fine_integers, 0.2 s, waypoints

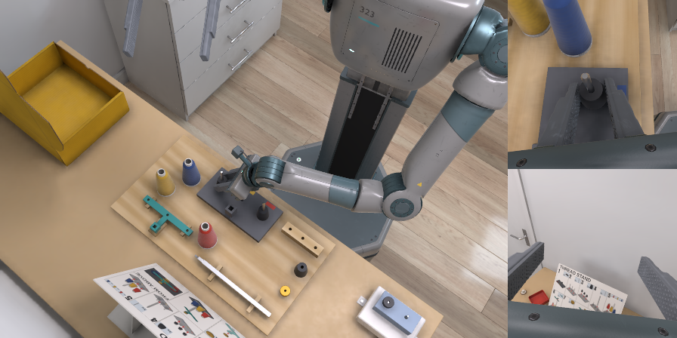R 518 -310 721, 89 36 -29, 33 -93 -13, 128. L 418 -281 46, 1 -59 -81, -100 0 -1, 33. Camera 969 93 1403, -42 -20 -89, -48 88 2
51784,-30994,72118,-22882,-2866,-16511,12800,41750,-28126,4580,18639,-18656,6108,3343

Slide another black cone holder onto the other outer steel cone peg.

51769,-30961,72127,-22881,-2877,-16527,12800,41805,-28129,4569,18644,-18661,6073,5843
